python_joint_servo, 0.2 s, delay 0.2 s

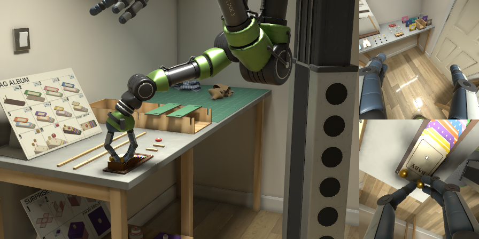R joints -18 -2 78 -7 -37 -168, 487 -100 51, 0 0 -100, -98 -18 0, 9, tips 0 -14 146, 12 13 147, -12 13 147. L joints 43 3 142 57 -98 82, 490 419 523, 76 31 -57, 38 -92 1, 126, tips 0 75 145, 12 -74 147, -12 -74 147. Torso joints 824. Base. Camera 447 1435 547, -9 -97 -24, -100 10 0
right.servo_j([-0.307, -0.027, 1.367, -0.131, -0.647, -2.937])
right.gripper.move(0.009)
right.move_thumb(0.000, -0.014, 0.146)
right.move_index(0.012, 0.013, 0.147)
right.move_middle(-0.012, 0.013, 0.147)
left.servo_j([0.747, 0.046, 2.473, 0.988, -1.702, 1.429])
left.gripper.move(0.126)
left.move_thumb(0.000, 0.075, 0.145)
left.move_index(0.012, -0.074, 0.147)
left.move_middle(-0.012, -0.074, 0.147)
torso.move(0.824)
base.move(0.000, 0.000, 0.000)

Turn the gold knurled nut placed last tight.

right.servo_j([-0.319, -0.025, 1.365, -0.215, -0.662, -2.808])
right.gripper.move(0.000)
right.move_thumb(0.000, -0.010, 0.144)
right.move_index(0.012, 0.009, 0.146)
right.move_middle(-0.012, 0.009, 0.145)
